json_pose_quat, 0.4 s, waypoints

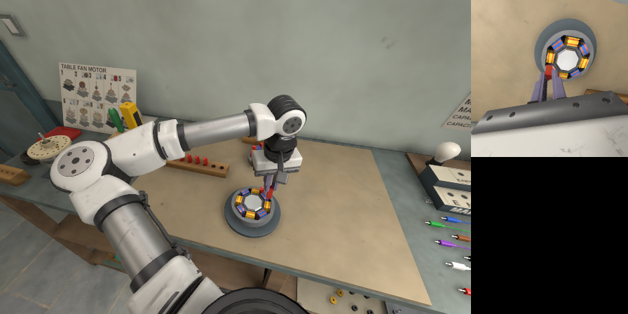R 605 7 130, 1 0 -100, -38 92 0, 12. Base. Head 14 43. Camera 251 20 552, 71 18 -68, 24 -97 0
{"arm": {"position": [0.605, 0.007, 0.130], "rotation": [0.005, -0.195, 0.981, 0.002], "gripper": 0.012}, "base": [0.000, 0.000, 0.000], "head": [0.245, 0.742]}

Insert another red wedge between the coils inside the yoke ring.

{"arm": {"position": [0.605, 0.007, 0.127], "rotation": [0.005, -0.197, 0.980, 0.000], "gripper": 0.000}, "head": [0.244, 0.742]}
